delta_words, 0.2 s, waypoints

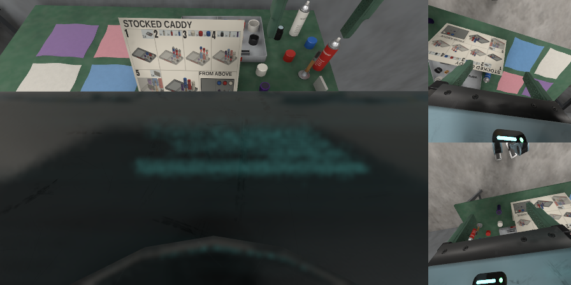R 152 168 259, 0 100 0, -100 0 0, 110. L -274 148 451, 0 100 0, -100 0 0, 110. Base. Head 0 69. Camera 612, 0 93 36, 100 0 0

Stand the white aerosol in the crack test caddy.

R right 1 tipaway 0 L down 1 away 1 tipaway 0 B521488554
